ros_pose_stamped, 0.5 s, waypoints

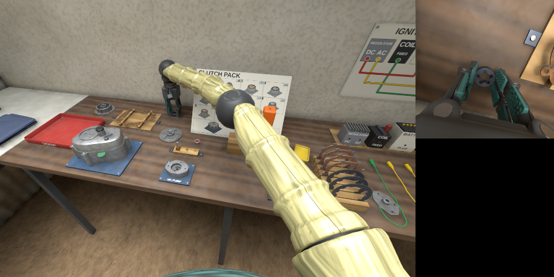R 1012 85 26, 1 0 -100, 31 95 0, 38. Base. Camera 134 -9 571, 75 -8 -65, -11 -99 0
pose: {position: {x: 1.0118, y: 0.0853, z: 0.0256}, orientation: {x: 0.156, y: 0.988, z: 0.001, w: 0.004}}
gripper: {position: 0.0377}
base: {forward: 0.0000, left: 0.0000, turn_left: 0.000}

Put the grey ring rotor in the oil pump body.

pose: {position: {x: 1.0098, y: 0.0848, z: 0.0362}, orientation: {x: 0.156, y: 0.988, z: 0.001, w: 0.004}}
gripper: {position: 0.0283}
base: {forward: 0.0002, left: 0.0000, turn_left: 0.000}
